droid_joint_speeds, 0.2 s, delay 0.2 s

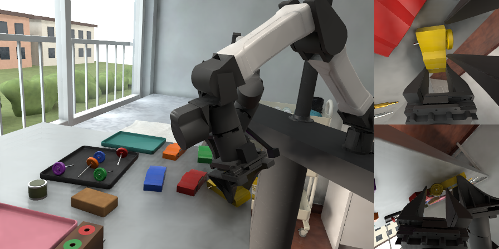R joints 59 66 53 18 112 62, 421 253 809, 64 36 -67, 2 87 49, 46. L joints -2 51 73 76 106 97, 440 320 800, -34 26 -90, -94 -15 31, 40. Camera 778 763 1090, -41 -87 -27, -91 41 8

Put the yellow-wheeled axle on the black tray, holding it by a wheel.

[0.01, 0.01, 0.00, -0.03, 0.03, 0.02, 0.64, -0.01, 0.00, -0.01, -0.01, 0.02, 0.03, 0.60]
